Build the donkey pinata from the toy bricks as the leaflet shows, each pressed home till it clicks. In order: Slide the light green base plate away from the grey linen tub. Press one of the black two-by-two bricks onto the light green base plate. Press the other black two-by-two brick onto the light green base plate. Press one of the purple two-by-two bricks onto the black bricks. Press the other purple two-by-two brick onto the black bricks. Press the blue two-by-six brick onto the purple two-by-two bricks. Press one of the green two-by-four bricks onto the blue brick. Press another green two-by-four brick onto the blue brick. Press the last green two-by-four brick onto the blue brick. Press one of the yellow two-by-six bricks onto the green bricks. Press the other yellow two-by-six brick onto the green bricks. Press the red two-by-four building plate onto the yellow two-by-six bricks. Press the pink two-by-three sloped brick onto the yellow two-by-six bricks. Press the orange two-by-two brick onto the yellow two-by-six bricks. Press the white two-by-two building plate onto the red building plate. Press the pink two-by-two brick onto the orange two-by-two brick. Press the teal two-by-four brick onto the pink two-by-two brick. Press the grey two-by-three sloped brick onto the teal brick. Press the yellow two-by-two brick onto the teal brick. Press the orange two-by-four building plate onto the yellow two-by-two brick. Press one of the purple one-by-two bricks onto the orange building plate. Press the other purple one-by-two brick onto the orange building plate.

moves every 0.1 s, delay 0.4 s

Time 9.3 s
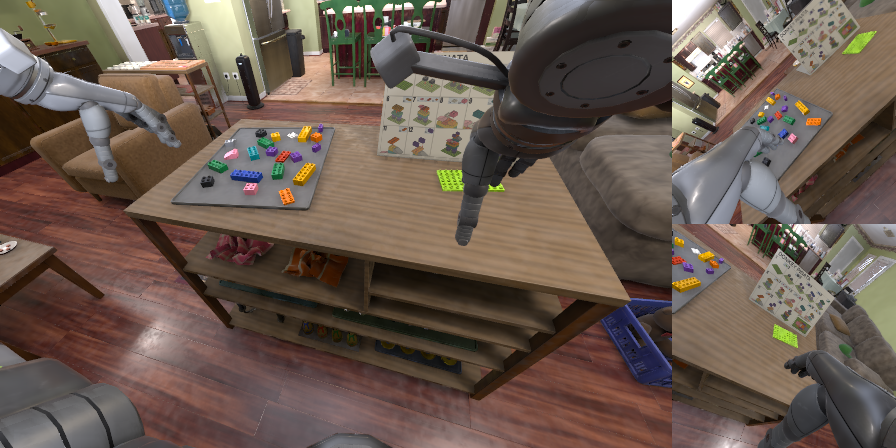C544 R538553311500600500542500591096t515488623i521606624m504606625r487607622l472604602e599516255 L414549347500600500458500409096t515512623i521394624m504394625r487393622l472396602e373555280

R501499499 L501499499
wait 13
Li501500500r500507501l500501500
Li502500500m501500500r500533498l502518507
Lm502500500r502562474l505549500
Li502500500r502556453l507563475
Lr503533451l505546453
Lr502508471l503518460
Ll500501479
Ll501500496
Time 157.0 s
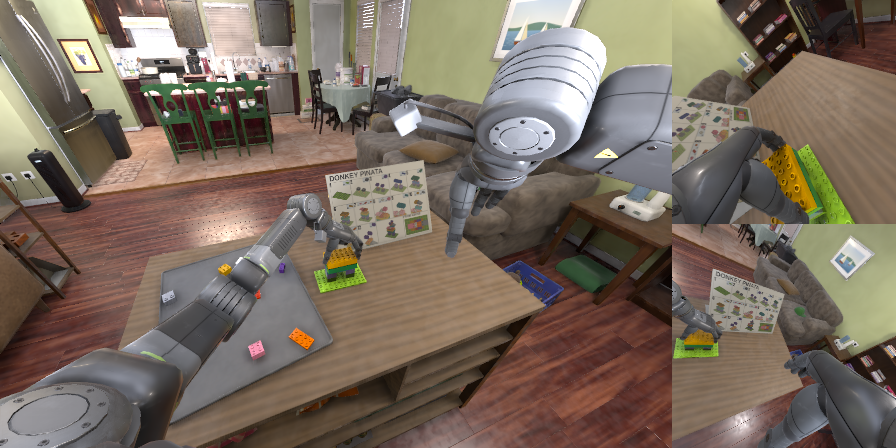C536 R546559330500600500542500591096t515488623i521606624m504606625r487607622l472604602e602524266 L504638395499600500404499471090t515508624i524403626m506403625r490457557l478458551e446603324

L500514499498500504500
L500514499498500505500
L501514499498500505500
L499513499499500502500
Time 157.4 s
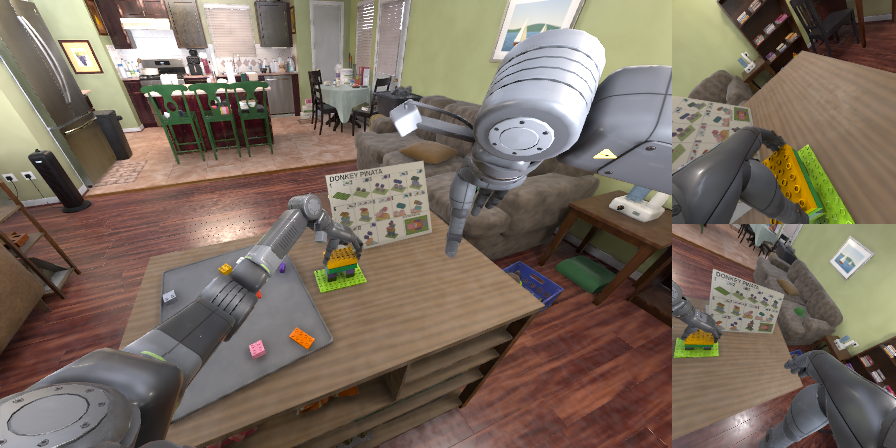C536 R546558330500600500542500591096t515488623i521606624m504606625r487607622l472604602e602524267 L505638396499600501404499471090t515508624i524404626m506403625r490457556l478458551e447603325

L498513498500500498500
L496513498500500496500
L496512498500500495500
L496512498501500494500
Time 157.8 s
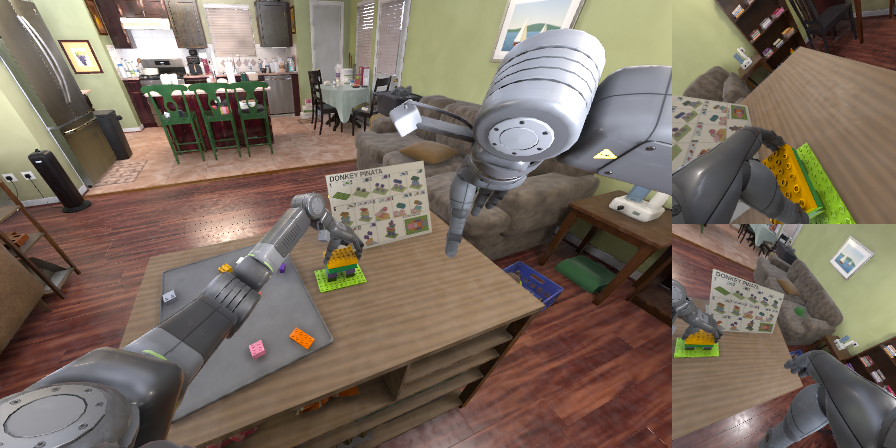C536 R546558330500600500542500591096t515488623i521606624m504606625r487607622l472604602e602524266 L505639396495600500404495471089t515508624i523403626m506403625r490457556l478458551e448602326

L496512498501500494500
hold
hold
L498511498500500500500
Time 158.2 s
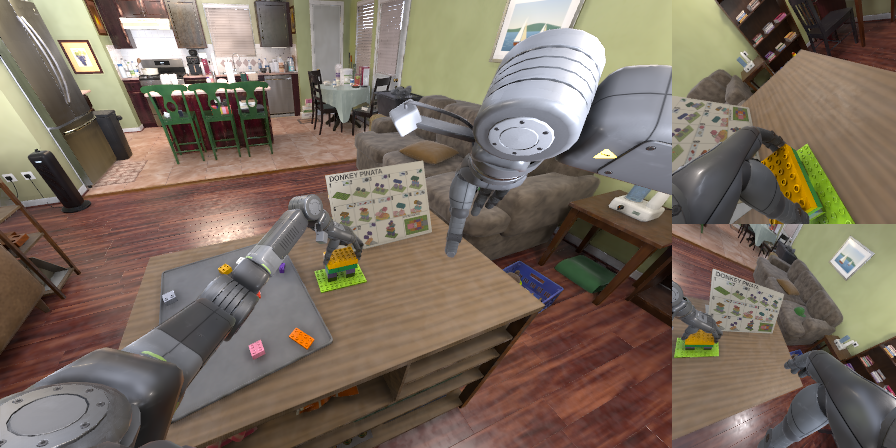C536 R546558330500600500542500591096t515488623i521606624m504606625r487607622l472604602e602524266 L505639396499600501404499471089t515508624i523403626m506403625r490457556l478458551e447603325

L498511498499500501500
L499511499499500502500
L499510499498500503500
L499508498
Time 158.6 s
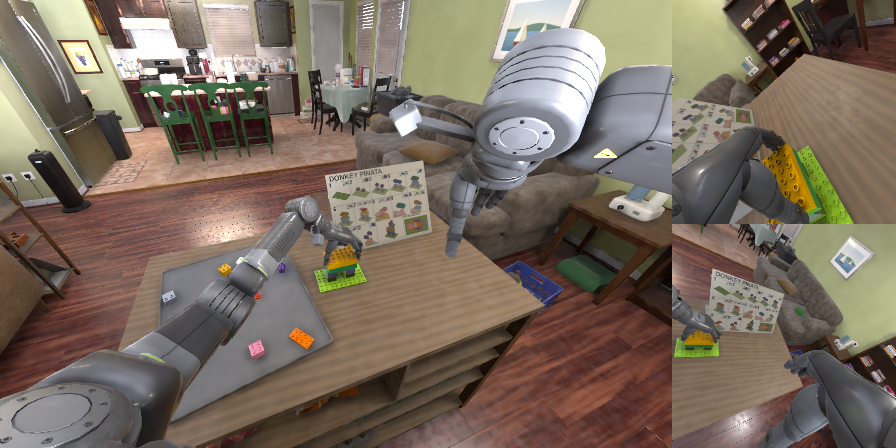C536 R546558330500600500542500591096t515488623i521606624m504606625r487607622l472604602e602524266 L504639396503600502404503471090t515507624i523403626m506403625r490457556l478458551e445605324

L499505498
L499502498
L499499498
hold
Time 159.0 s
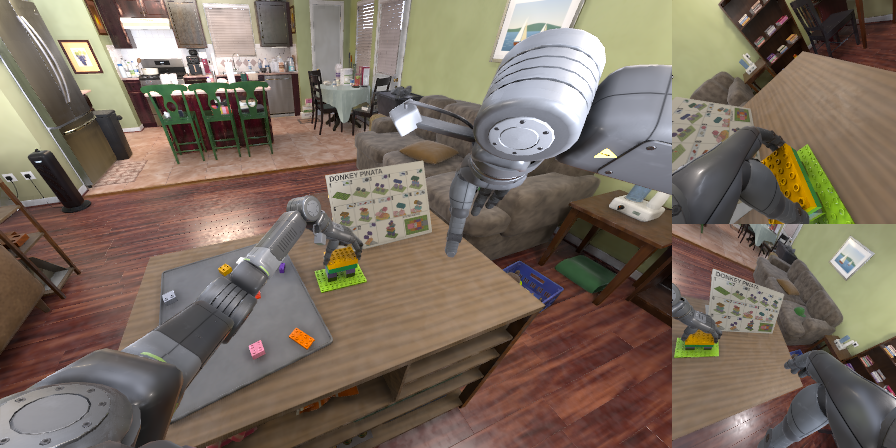C536 R546558330500600500543500591096t515488623i521606624m504606625r487607622l472604602e602524266 L505639396500600501404500471090t515507624i523402626m506402625r490457556l478458551e446604324

L499499498
hold
hold
hold
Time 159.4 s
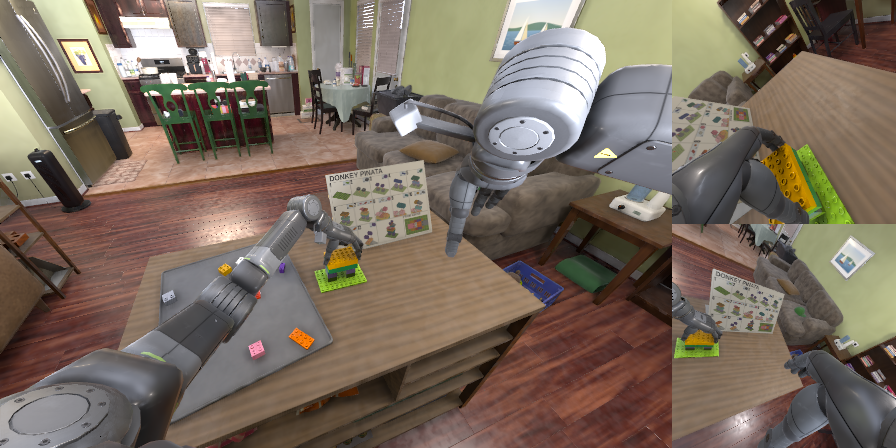C536 R546559330500600500542500591096t515488623i521606624m504606625r487607622l472604602e602524265 L504639395500600500404500471089t515507624i523402626m506402625r490457556l478458551e446604323

hold
L500498499t501473503i500513502m500513500
Lt500499500i500501500m500501500
Lt500501500i500499500m500499500
L501497498t500501500i500498500m500498500
L501496498t500501500i500498500m500498500
L501494499t500501500i500498500m500497500
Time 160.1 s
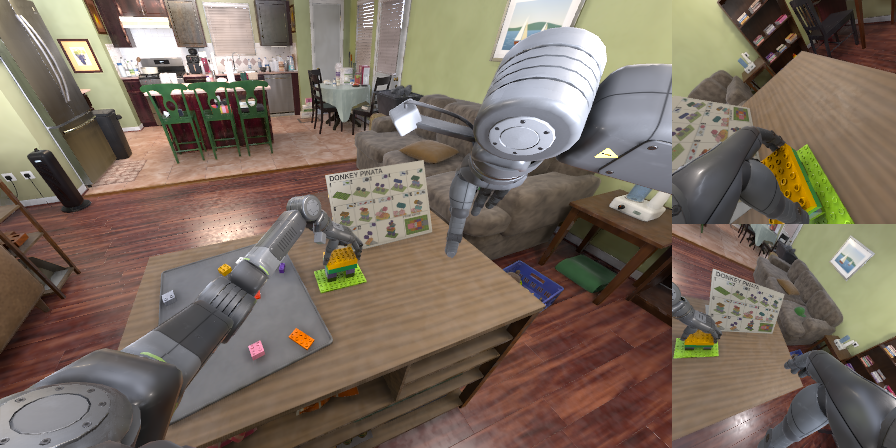C536 R546558330500600500542500591096t515488623i521606624m504606625r487607622l472604602e602524265 L504639395500600500404500471090t515507624i523402626m506402625r490457556l478458551e446604323

L500489499t500502499i500495499m500493500r500502503l501502502
L500484499m500494500r500503504l500501503
L500482498r500502506l501502504
L500482499l501501505
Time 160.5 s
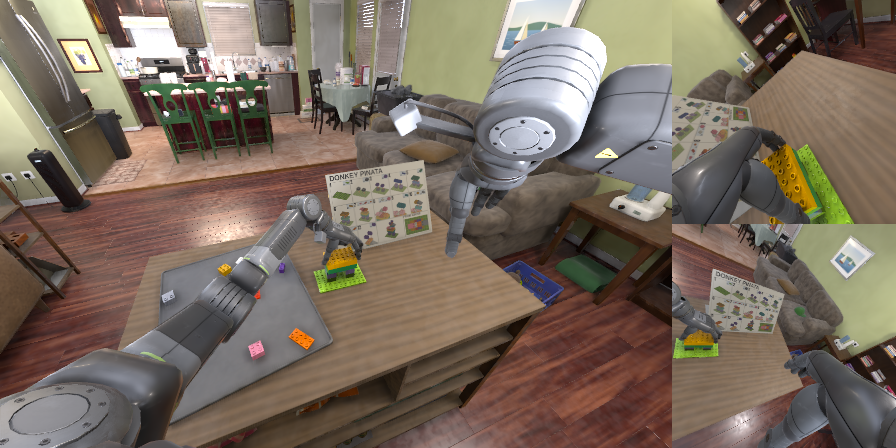C536 R546559330500600500543500591096t515488623i521606624m504606625r487607622l472604602e602524265 L504638395499600500404499471095t515510624i523399626m506400625r490457556l478458551e446603323

L501488499l501500503
L501494499r500500502l500499503
Lr500500502l500500502
Lr500500502
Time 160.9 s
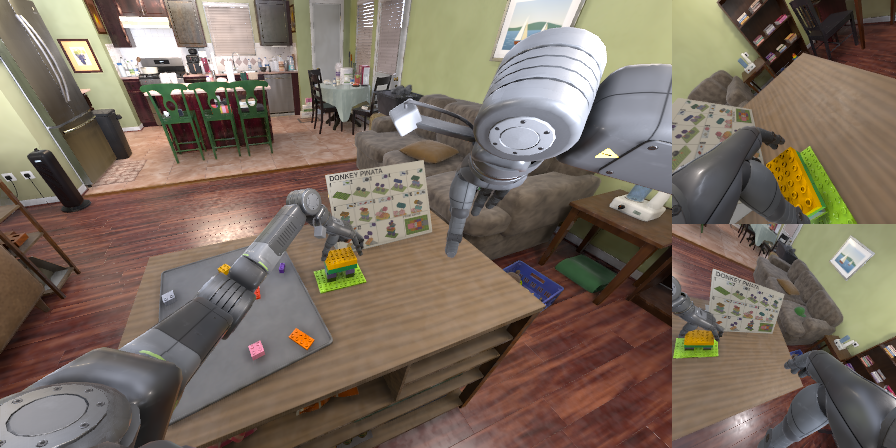C536 R546559330500600500542500591096t515488623i521606624m504606625r487607622l472604602e602524265 L504634395499600500404499471096t515512623i523395624m506394625r490460560l478460554e446602324

Lr500500502
Lr500500502l501500501
hold
hold
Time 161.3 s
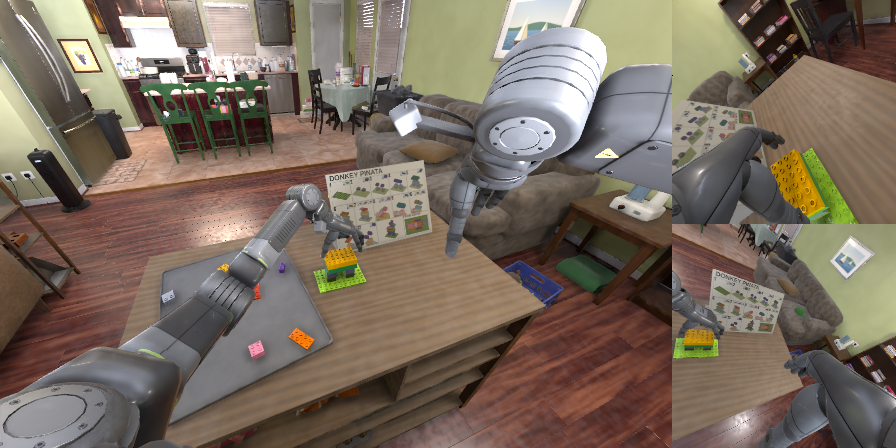C536 R546559330500600500543500591096t515488623i521606624m504606625r487607622l472604602e602524265 L504631395499600500404499471096t515512623i523394624m506394625r490460564l478460559e446601325

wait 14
Li499500500m500507501
Li496500500m499533495
Li493500499m499556473
Li493500499m500552456
Lm500530459
Lm501509474
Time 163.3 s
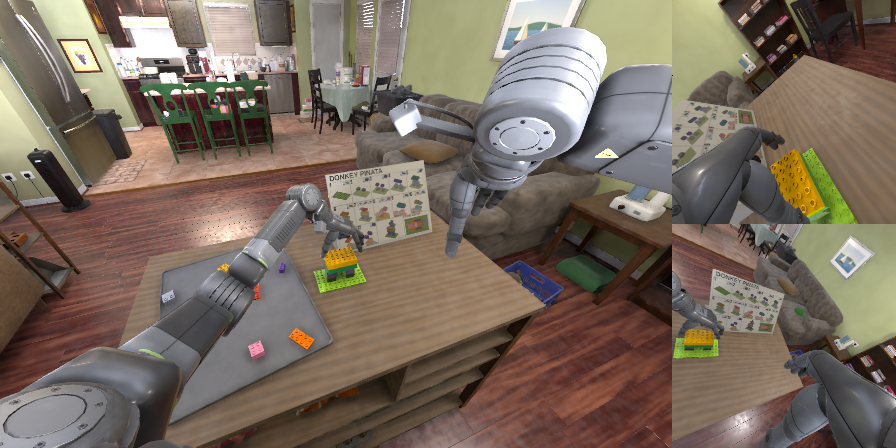C536 R546559330500600500542500591096t515488623i521606624m504606625r487607622l472604602e602524265 L504631395499600500404499471096t515512623i523394624m506397626r490460566l479461560e446601325

Lm501502493
Lm500500495
Lm500500497
hold
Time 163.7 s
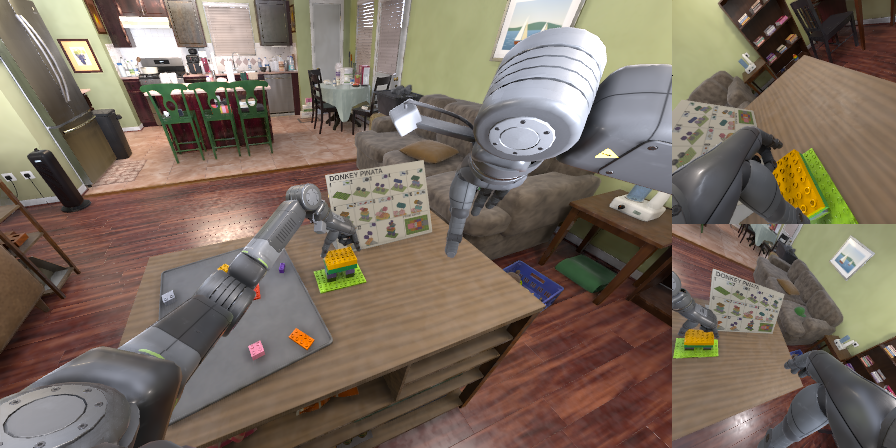C536 R546559330500600500542500591096t515488623i521606624m504606625r487607622l472604602e602524265 L504631395499600500404499471070t515512623i516399625m505456582r490460566l479461560e446601325

hold
hold
hold
L492500497t500490501i500504500
L482503495t500485501i500509500
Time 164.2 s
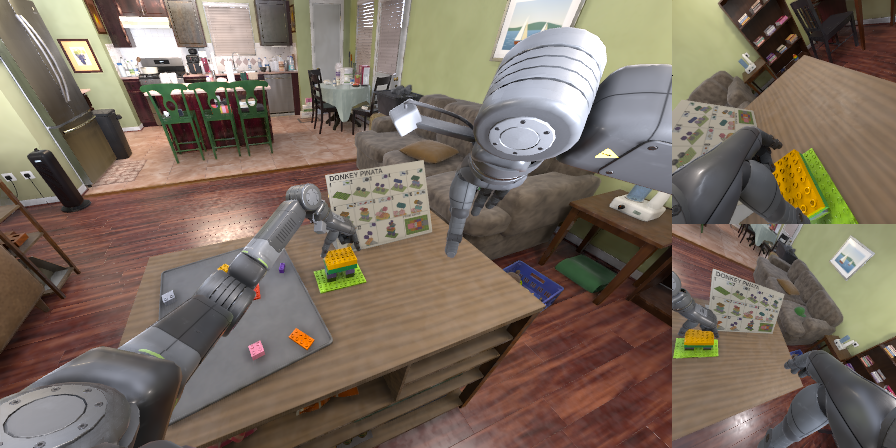C536 R546559330500600500542500591096t515488623i521606624m504606625r487607622l472604602e602524265 L504631395499600500404499471070t515512623i515399625m506456574r490460566l479461560e446601325

L467508492500499500500t500484498i500510500
L457511490t500486491
L447514489500499500500t501486484i500507491
L443514488i500511484
L442515488500499500500t500496492i500510485
L442515488t499500498i500499501
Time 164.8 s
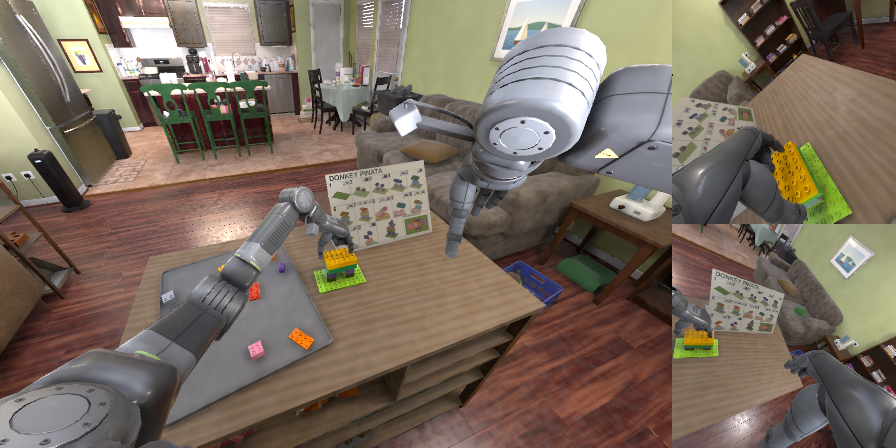C536 R546559330500600500542500591096t515488623i521606624m504606625r487607622l472604602e602524265 L498633393499600500404499471051t515498624i515408626m506456574r490460566l479461560e440603323

L441517487499499500500t499496500i500503507m500500499r500500499l500500499
L439521486499499501500t500495500i501506507m500500498r500500498l500500498
L439528486498499502500t501494498i501507500m500500497r500500497
L439535486t501497498l500500498
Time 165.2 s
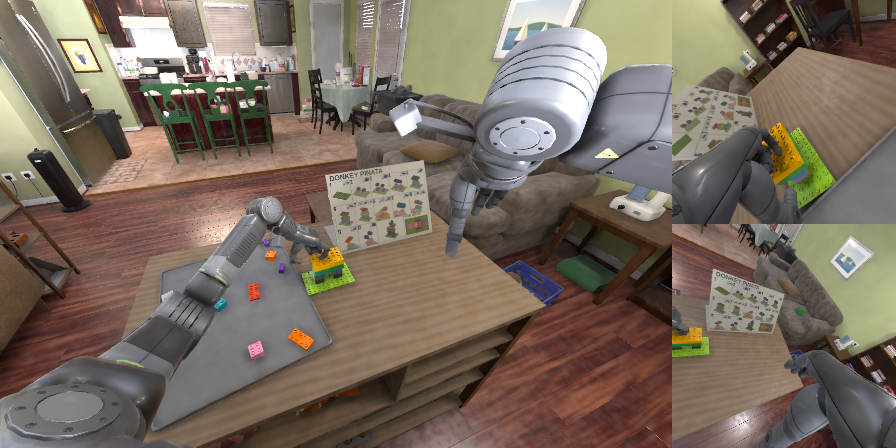C536 R546559330500600500542500591096t515488623i521606624m504606625r487607622l472604602e603524265 L477638390500600501405500470033t516485608i515418612m506456574r490460566l479461560e425607315

L442542487496499505500
L448549488495499506500
L501502504499500500500
L513500505t500501500i502512505
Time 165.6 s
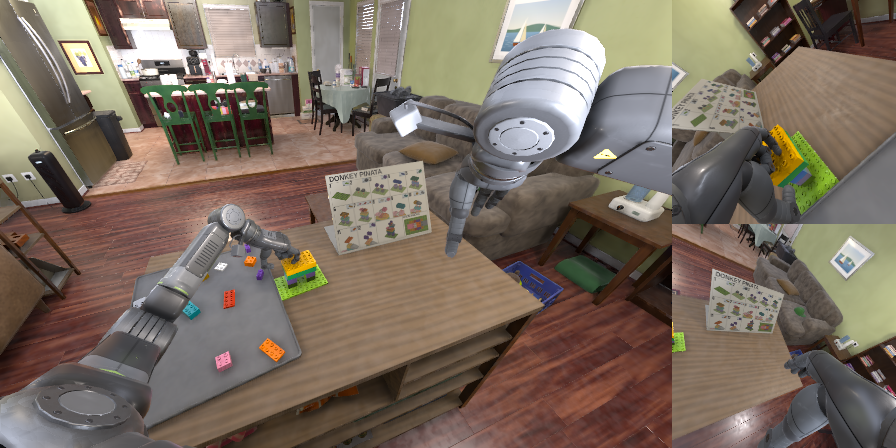C536 R546558330500600500542500591096t515488623i521606624m504606625r487607622l472604602e602524267 L455639387504600504405505468030t516480608i515416615m506456572r490460564l479461558e411607309

Lt499504501i501509501m500500502r500500502l500500502
Lt499505501i500502495m500500503
L501505497499500503500i500501495r500500502
L502503497t500503500i500501496r500500502
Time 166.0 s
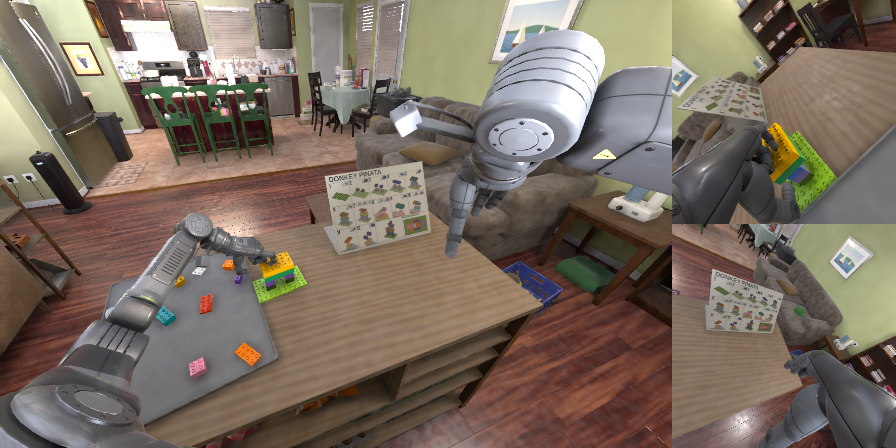C535 R546558330500600500543500591096t515488623i521606624m504606625r487607622l472604602e602524268 L440641386509599507406510467030t516479606i514413610m506456571r490460563l479461557e404606304

hold
Li500500499
hold
L501501499t500497500i500500501
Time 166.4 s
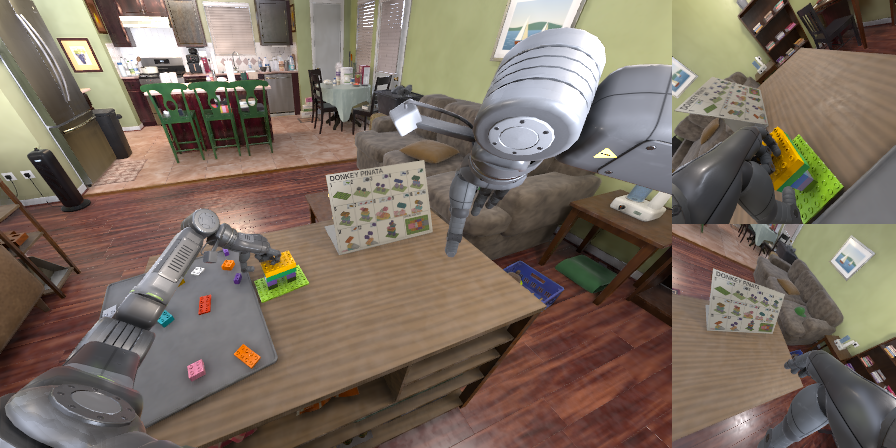C536 R547559330500600500543500591096t515488623i521606624m504606625r487607622l472604602e603524265 L444641385508600506406509468030t515483607i516421609m506456574r490460565l478461559e406606303

L498504497499500502500t500495499i500504500r500500499
L494510496t501490498i501509499m500500497r500500497l501500498
L488520493497500504500t501486497i502515497
L483530492496500506500t501490498i501511499m500500497r500500497l501499497
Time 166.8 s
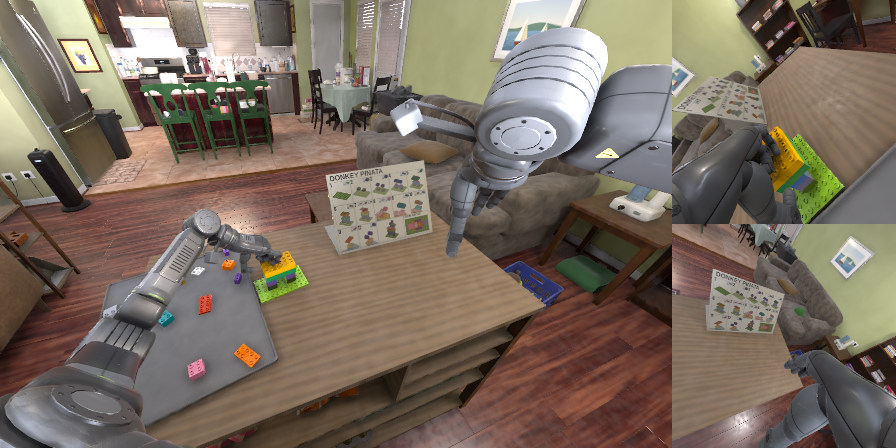C536 R547558330500600500542500591096t515488623i521606624m504606625r487607622l472604602e603524265 L444641385507600505406508468031t516485607i516422606m506456574r490460566l478461559e406606303

L480540490495500508500t500507501i499497505m500500503r500500502l500500502
L480546489494500508500i497490510m500500502r500500502l500500502
L482551490i497489513m500500502
L500502505499500500500i497492515m500500501r500500501l500500501
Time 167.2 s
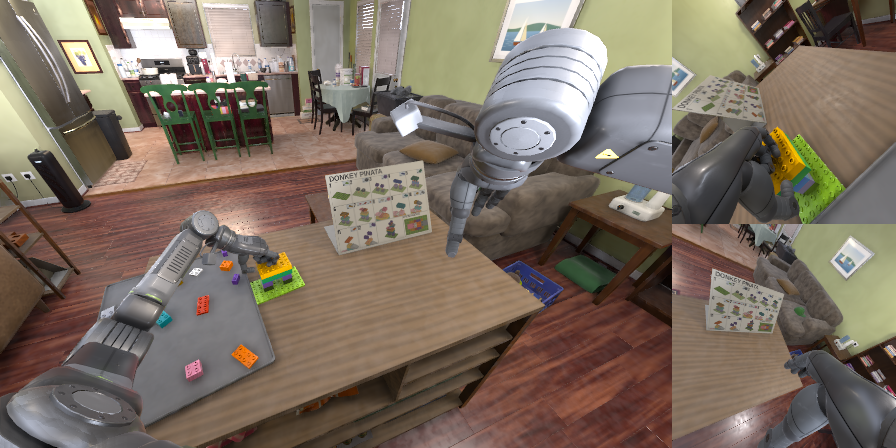C536 R546558330500600500542500591096t515488623i521606624m504606625r487607622l472604602e602524266 L441642385506600505406507467015t517473605i518430601m506456571r490460564l479461557e405606303

L503501506i497496517
Li498497516
Li499498507
hold
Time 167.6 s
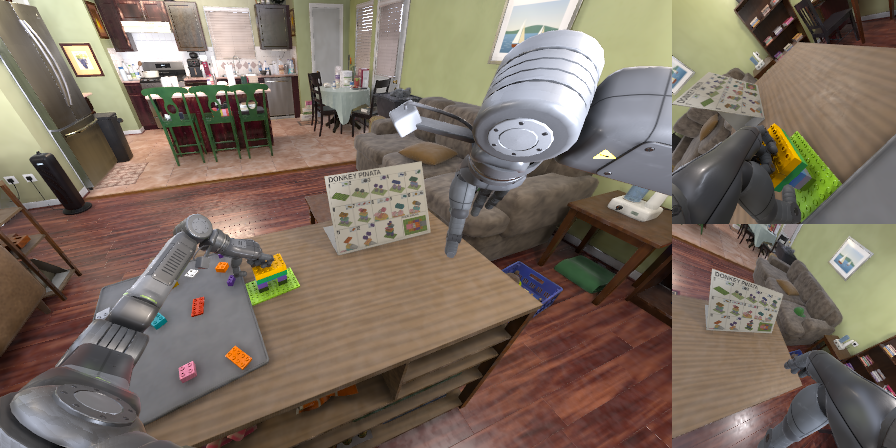C535 R546558331500600500543500591096t515488623i521606624m504606625r487607622l472604602e601524269 L436644386506600506406507467027t516482606i518423595m506456573r490460565l479460559e403606305

L500513497
L500512497
hold
L500511498
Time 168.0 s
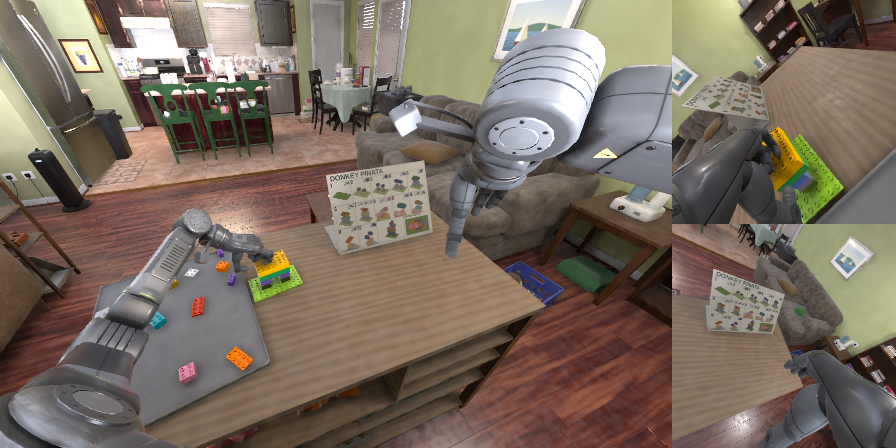C536 R546558330500600500542500591096t515488623i521606624m504606625r487607622l472604602e603524266 L439640386508599507406510467027t516482606i516424608m506456574r490460566l479460559e404605303

L500510498i499497504
L500509498
Li499497503
L501508498
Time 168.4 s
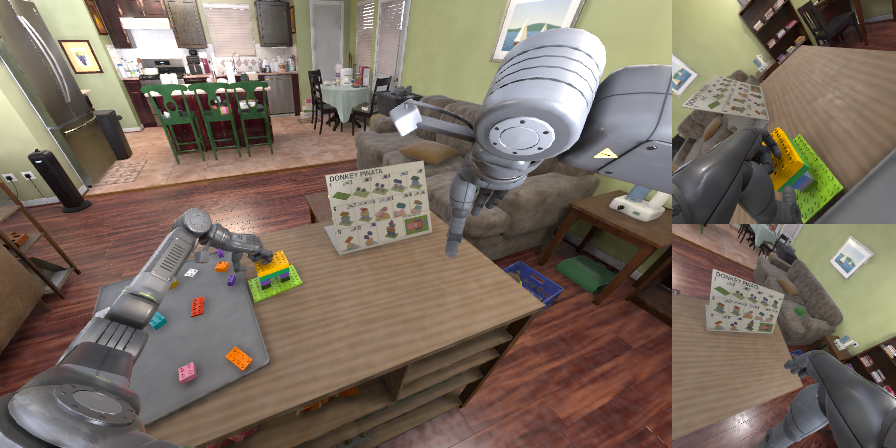C536 R546558330500600500542500591096t515488623i521606624m504606625r487607622l472604602e602524266 L439640386507600507406509467027t516482606i516424609m506456574r490460566l479460559e404605303

L501507498499500502500
Li500497502
L499512497498500503500
L497520495497500504500
L494533492495501506500i500498502
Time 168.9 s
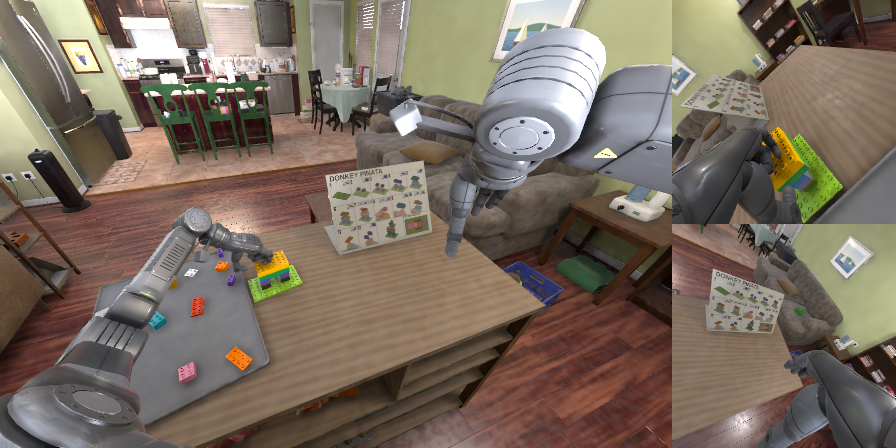C536 R546558330500600500543500591096t515488623i521606624m504606625r487607622l472604602e603524266 L438640386506600506406508467027t516482606i516424609m506456574r490460566l479460559e404605303

L491548489493501507500
L489557488493501508500
L499501503500500500500t499501500
L499501503499500500500i498498514
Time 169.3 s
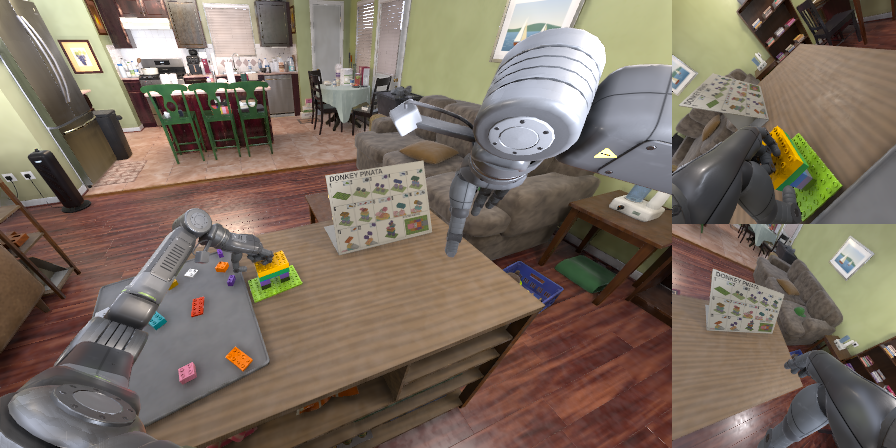C536 R546558330500600500542500591096t515488623i521606624m504606625r487607622l472604602e602524266 L438641386506600506406507466028t516482606i516422606m506456574r490460566l479460559e404605303

L500504505i498497512
Li498496507
Li498496507
hold
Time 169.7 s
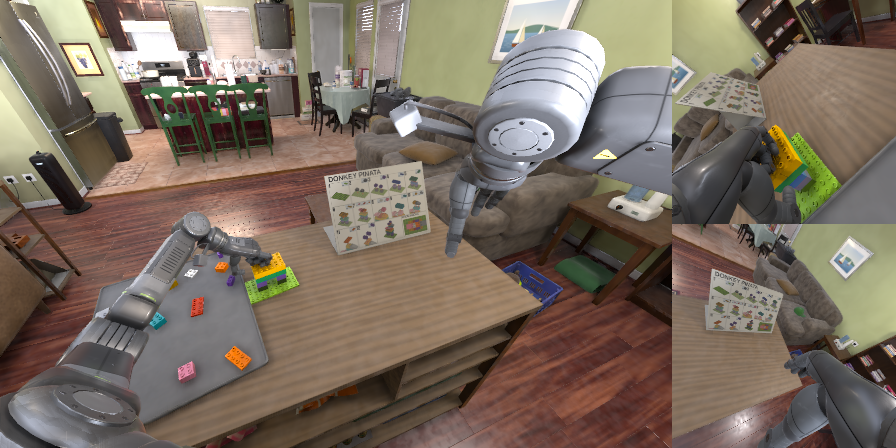C535 R546558330500600500543500591096t515488623i521606624m504606625r487607622l472604602e602524268 L436641386507600506406508467028t516483607i517424605m506456574r490460566l479460559e403605304

L501511498
L501511498i499495504
L500510498
L500509498i499494503
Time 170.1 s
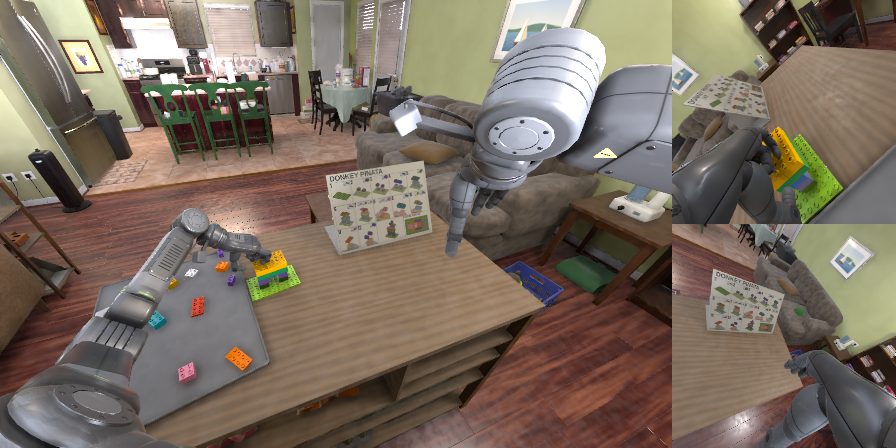C536 R546558330500600500543500591096t515488623i521606624m504606625r487607622l472604602e602524267 L437640387508599507406509466028t516483607i516424609m506456574r490460566l479460559e404605303

L501508498
L501510498t501499500i500499501
L500517497498501503500t501498500
L499527494496501505500t501493499i501506499m500500498r500499498l500500498
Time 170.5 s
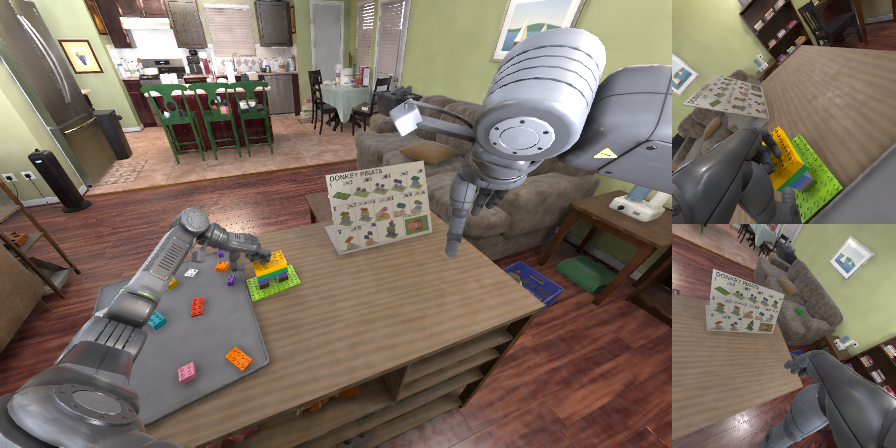C536 R546558330500600500542500591096t515488623i521606624m504606625r487607622l472604602e603524266 L437640386507600506406509466028t516483607i516423609m506456574r490460566l479460559e404604303

L497540490494501507500t500499500i500501501m500501500r500499500l500501500
L494552487493501509500t500501500m500500501r500500501
L492557487493501508500i498496509m500500501
L498502503500500500500t500503500i498495513
L499501504i497496516
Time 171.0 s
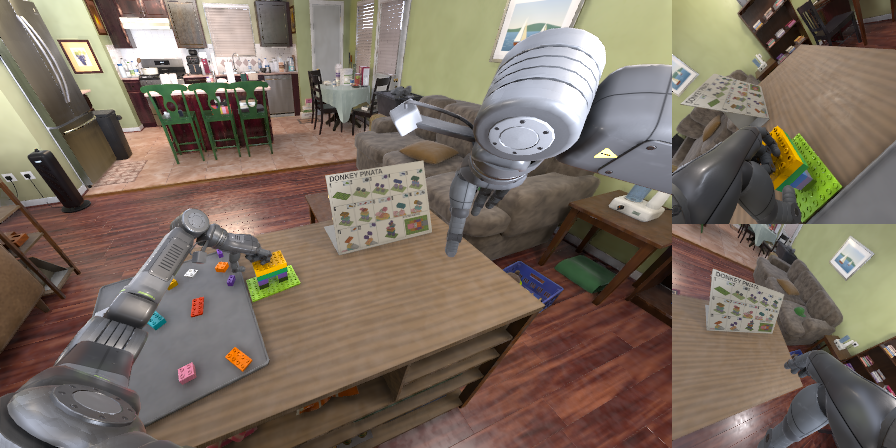C536 R546558330500600500543500591096t515488623i521606624m504606625r487607622l472604602e602524266 L436641386506600506406508467026t516481606i517424604m506456574r490460566l479460559e404604303

Li498496515
Li498496508
hold
hold
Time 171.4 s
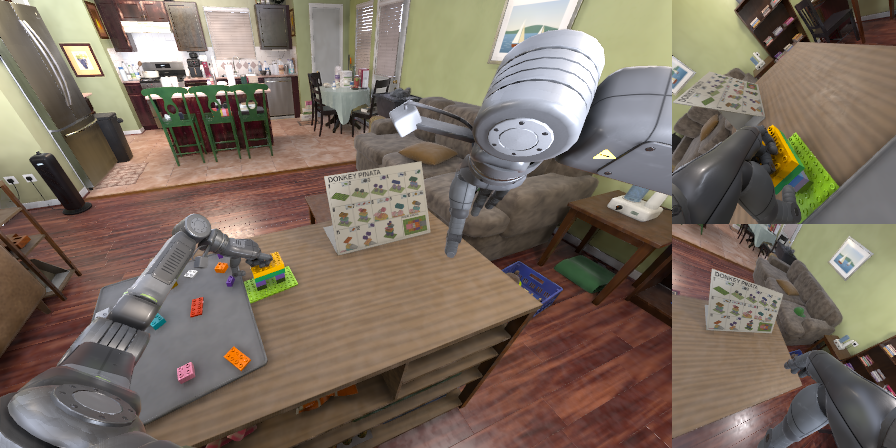C535 R546558330500600500543500591096t515488623i521606624m504606625r487607622l472604602e601524269 L435643386506600506406508467026t516482606i518425598m506456574r490460566l478462559e403605305

L501513497i499495506
L501512498i499494505
L501511498
L501510498i499493505
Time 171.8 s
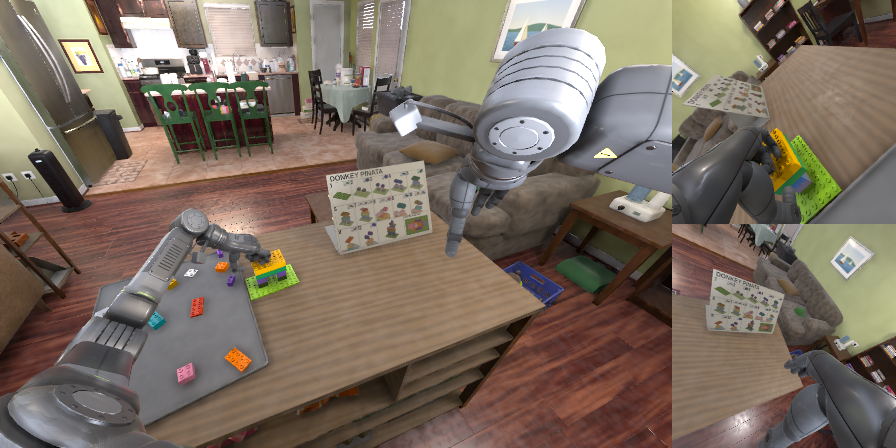C536 R546558330500600500543500591096t515488623i521606624m504606625r487607622l472604602e603524266 L436641387507599507406509467027t516483606i516425607m506456574r490460566l478462559e404604303

L501509498
L501512497t500499500
L501520495496500503500
L499531492495500505500i499494504
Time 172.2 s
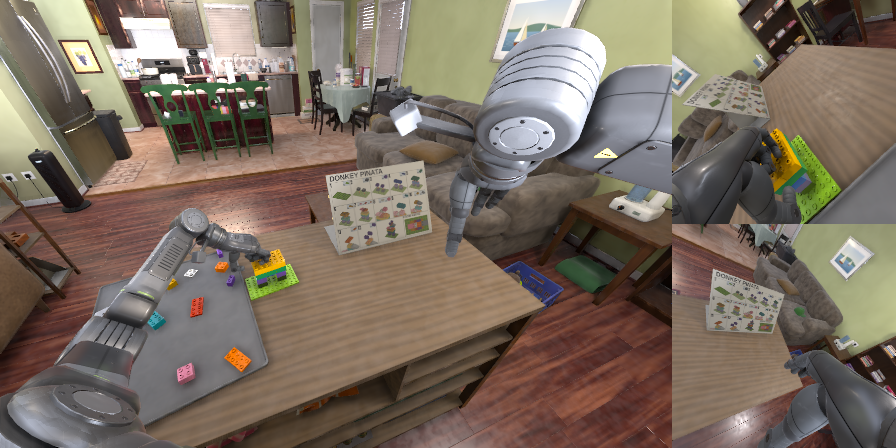C536 R546558330500600500542500591096t515488623i521606624m504606625r487607622l472604602e603524266 L436640387507600507406509467027t516483606i516425608m506456574r490460566l478462559e404604303

L498546489492501508500
L497557486491501509500
L500501502500500500500t500501500i498494510
L498499505500500500500i497494515
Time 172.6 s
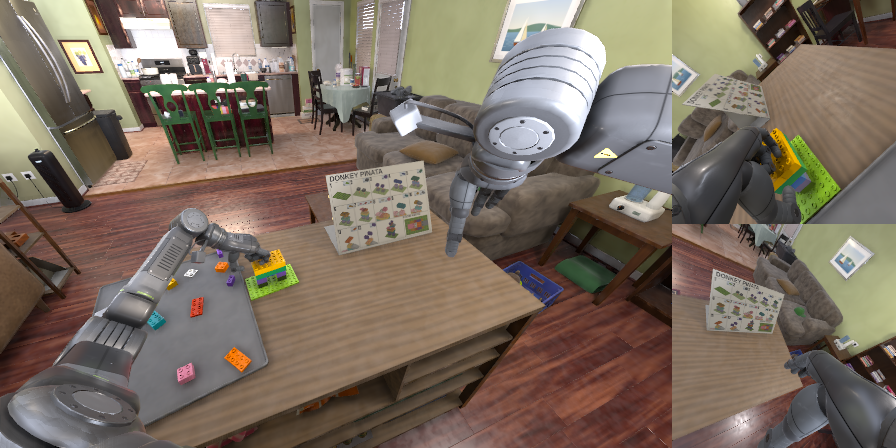C536 R546558330500600500543500591096t515488623i521606624m504606625r487607622l472604602e603524266 L436640386507600507406509467027t516482606i516424608m506456574r490460566l478462559e404604303

Li498494513
Li500500503
L500511497i500501503
Li500502502
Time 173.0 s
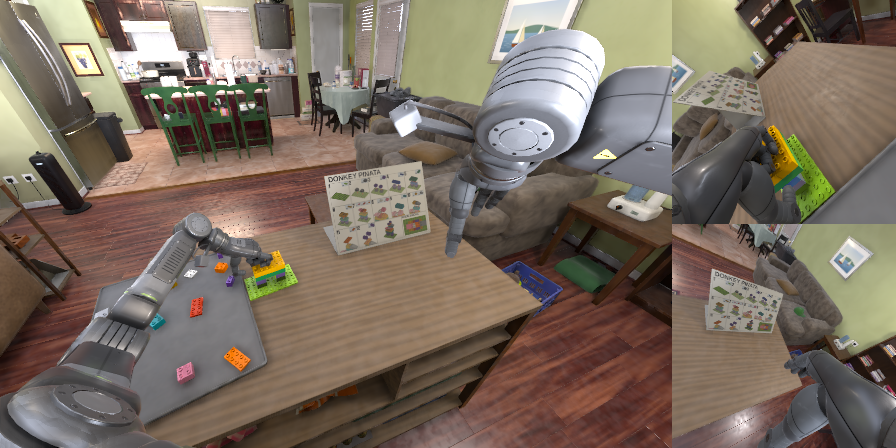C535 R546558330500600500542500591096t515488623i521606624m504606625r487607622l472604602e601524268 L436643386506600505406507467027t516482606i517424600m506456574r490460566l478462559e403605305

L501507497497500503500i500503502
L501501498496500504500i500504501
L501493499495500506500i501504501
L501485499494500506500i501504500
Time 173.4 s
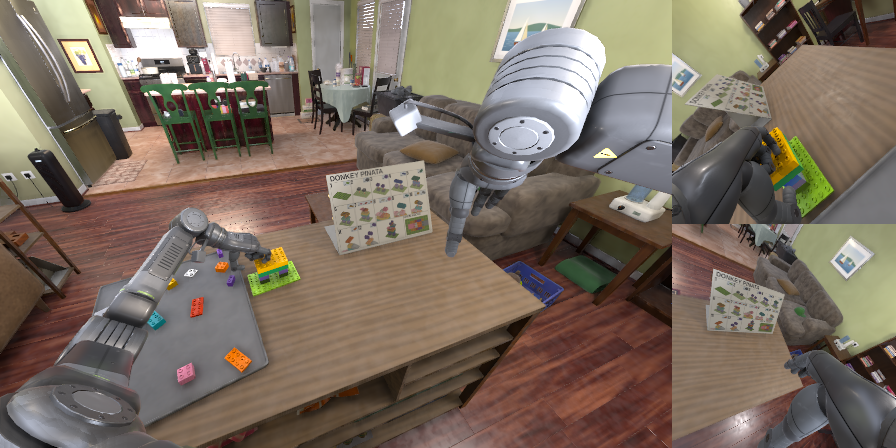C536 R546558330500600500542500591096t515488623i521606624m504606625r487607622l472604602e603524266 L436640387508599507406510467030t516483607i515418610m506456574r490460566l478462559e404604303

L502479500495500506500
L503478499496500505500i500501497
L503484499i500500497
Li500499498
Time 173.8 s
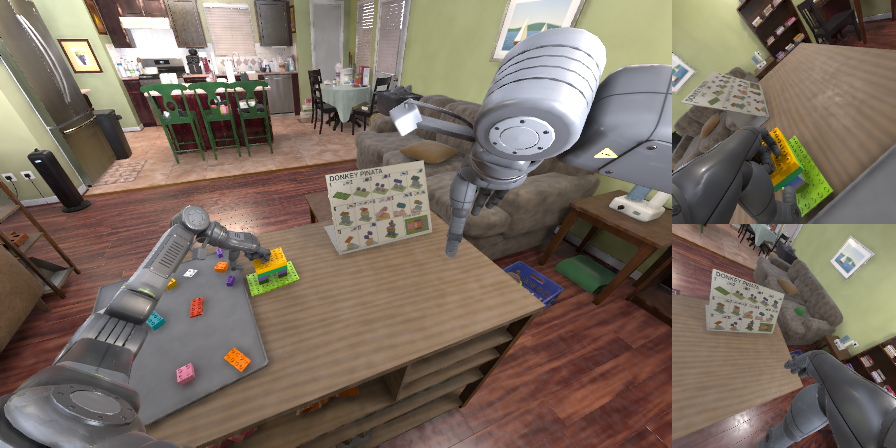C536 R546558330500600500542500591096t515488623i521606624m504606625r487607622l472604602e603524266 L436639386504600504406505466029t516483607i515422611m506456574r490460566l478462559e404603304

hold
hold
hold
hold
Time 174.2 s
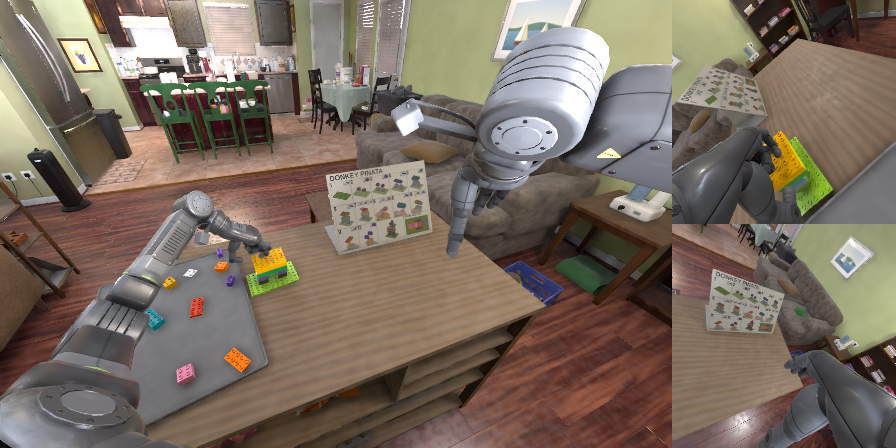C536 R547558330500600500542500591096t515488623i521606624m504606625r487607622l472604602e603524265 L437632386498600498406497466028t516483607i516424608m506456574r490460566l478462559e404599308

hold
hold
L502499499
hold
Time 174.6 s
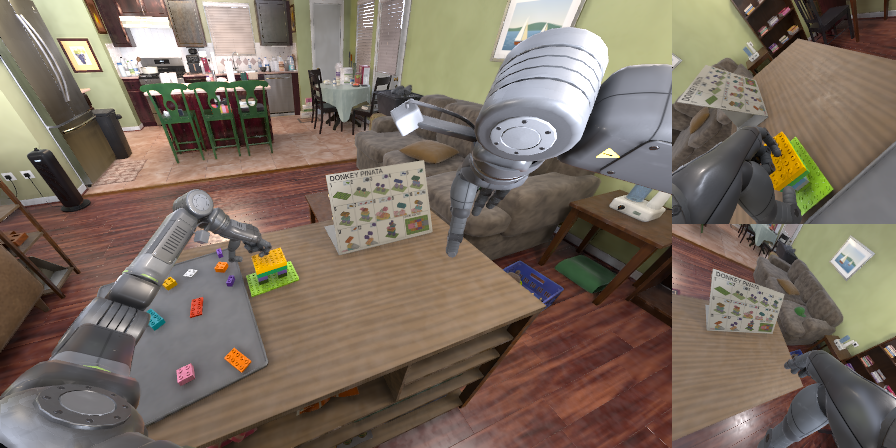C536 R547559330500600500542500591096t515488623i521606624m504606625r487607622l472604602e603524265 L437632386498600498406497466028t516483607i516423608m506456574r490460566l478462559e404599308

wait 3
Lt500502504i500496506m500500505
Lt502510513i502487515m499494524
Lt499520517i504477516m499470545
Lt499525512i504479510m500447544
Lt498520504i506486502m501448526
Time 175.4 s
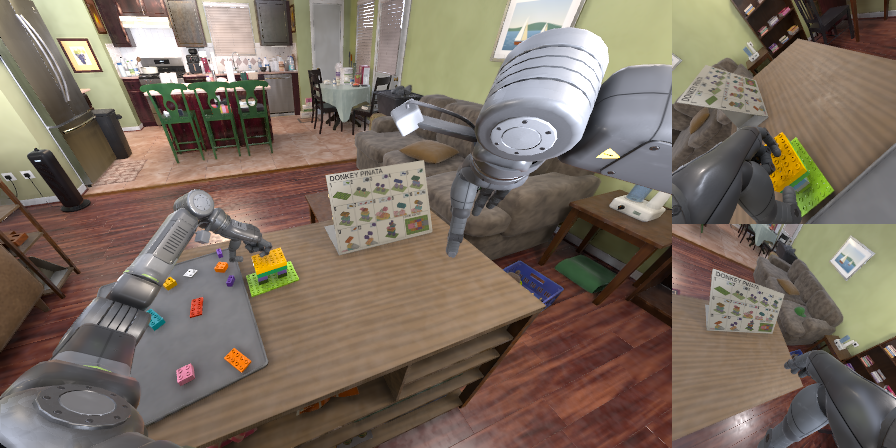C536 R547559330500600500543500591096t515488623i521606624m504606625r487607622l472604602e603524265 L437632386498600498406497466028t516483607i516423608m506456574r490460566l478462559e405599308

Lt499509500m502463507
Lt499504499m501483500
Li501499500
hold
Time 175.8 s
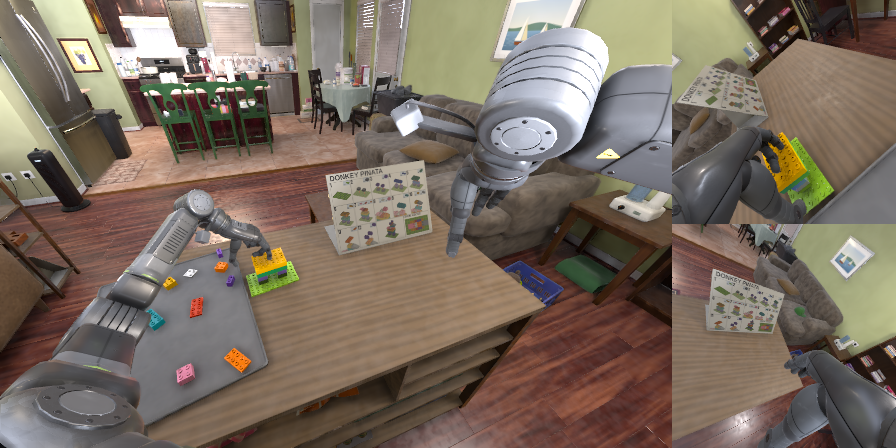C536 R547559330500600500542500591096t515488623i521606624m504606625r487607622l472604602e603524265 L437632386498600498406497466071t516502624i519400625m505432618r490460566l478462559e405599308

hold
hold
L501498500500497500500t500492502i500503501m500503500
L502498501500494500500t500490501i500508501m500509500
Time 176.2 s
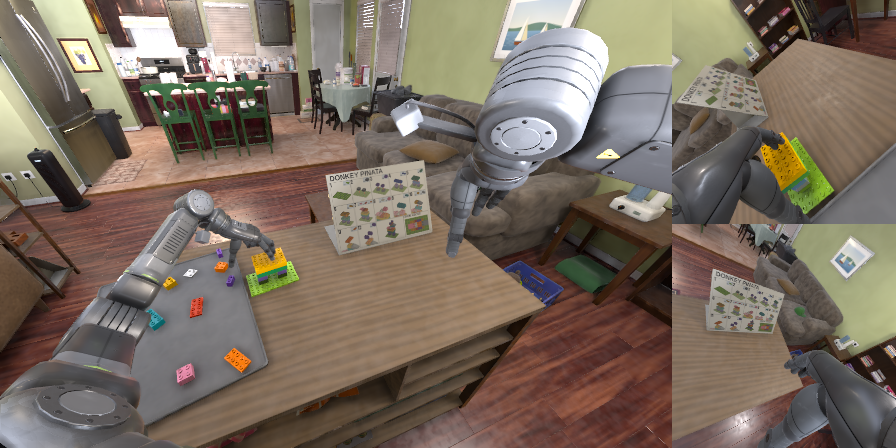C536 R547559330500600500542500591096t515488623i521606624m504606625r487607622l472604602e603524265 L437632386498600498406497466096t515512623i523394624m506395625r490460566l478462559e405599308

L503499502500489501500t500491501i500511501m500511500
L504499502501485501500t500495500i500505500m500505500
L504499501501482500500t500498500i500503500m500504500
L504498502501481500500t500492501m500503500r500500499l501499500
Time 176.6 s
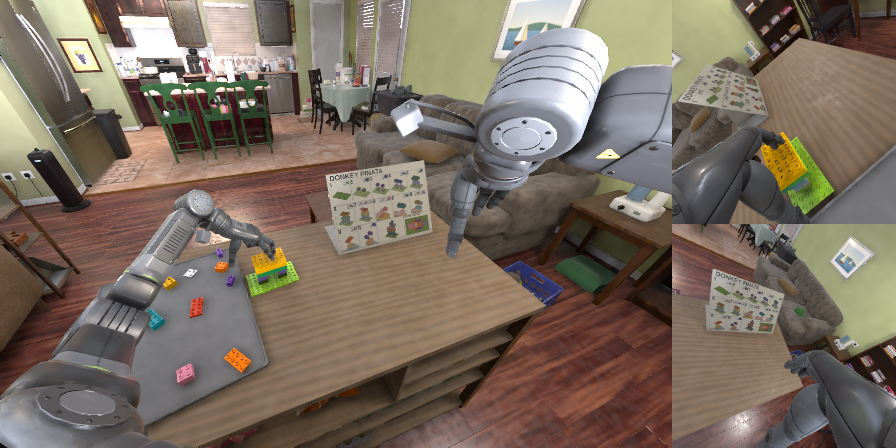C536 R547559330500600500542500591096t515488623i521606624m504606625r487607622l472604602e603524265 L437632387498600498407497464096t515509624i523396625m506396625r490460566l478462559e405599308

L504499502501480500500t500499500m500502500
L504499502501480501500
L504499502501480501500
L504498502501480500500
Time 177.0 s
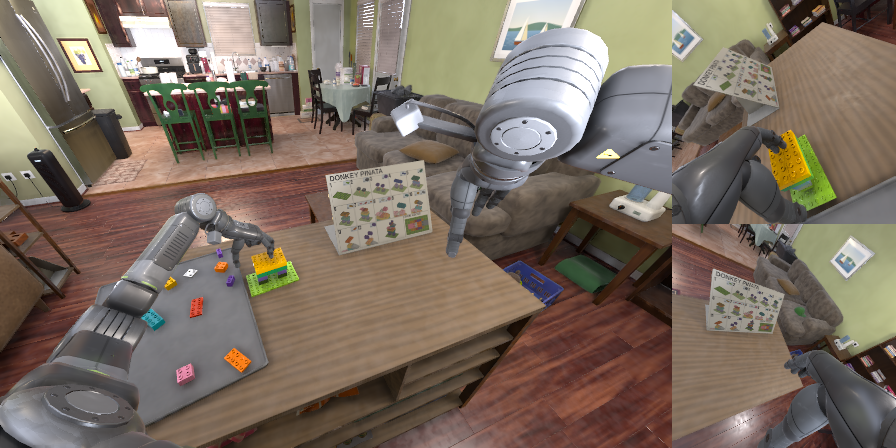C536 R547559330500600500542500591096t515488623i521606624m504606625r487607622l472604602e603524265 L438632388498600498416497446082t515501624i523404626m506404625r490460566l478461559e403601305

L504499502500479500500
L503499502500479500500
L503499502501479501500
L504499502501480501500
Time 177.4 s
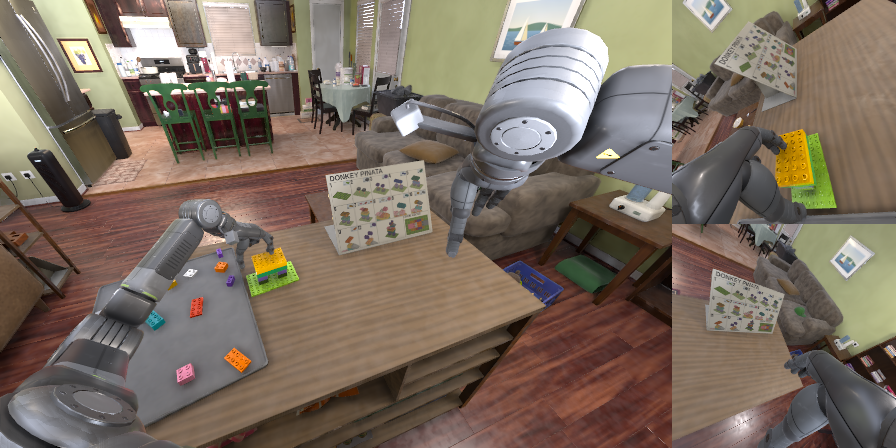C536 R547559330500600500543500591096t515488623i521606624m504606625r487607622l472604602e603524265 L440632389497600498434497425080t515500624i523405626m506406625r490460566l479461559e403603302

L504499502501480501500
L504498503500480500500
L503499502500480500500
L504499502501479501500
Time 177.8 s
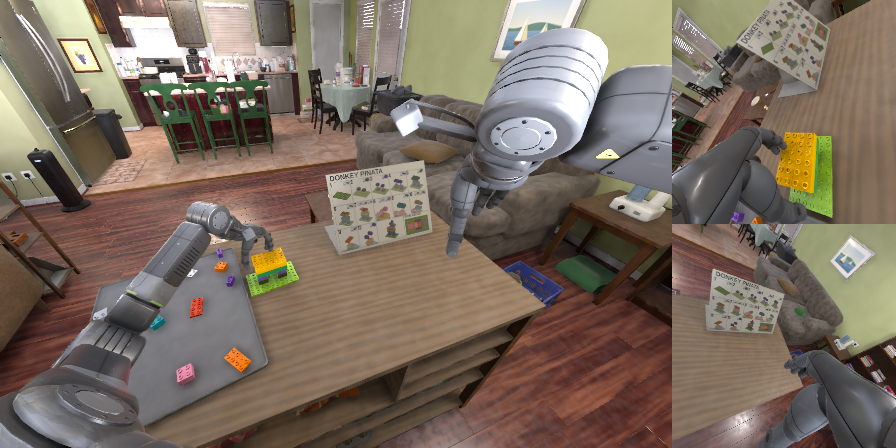C536 R547559330500600500543500591096t515488623i521606624m504606625r487607622l472604602e603524265 L441632391498600498458497409080t515500624i523405626m506406625r490460566l479461559e404605301

L504499502501479501500
L504499502501480501500
L504499502501480501500
L504499502501480501500
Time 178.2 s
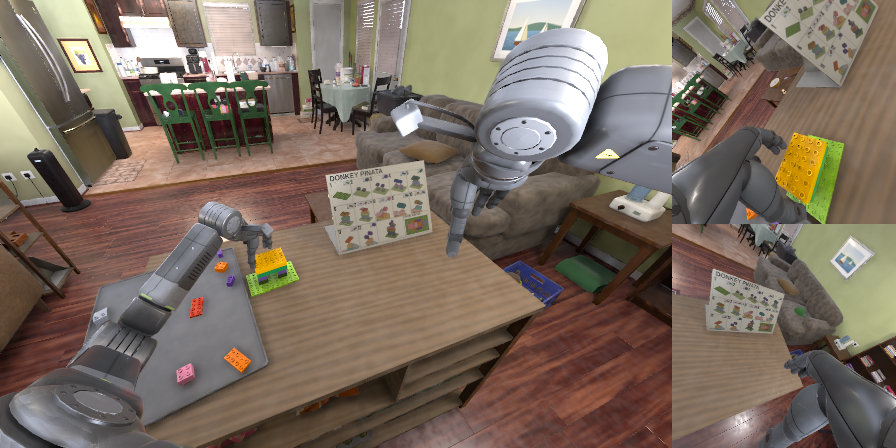C536 R547559330500600500542500591096t515488623i521606624m504606625r487607622l472604602e603524265 L442633392498600498484497401080t515500624i523405626m506406625r490460566l479461559e407608302

L504499502500480500500
L503499503500480500500
L503500503500481501500
L504501503501483501500
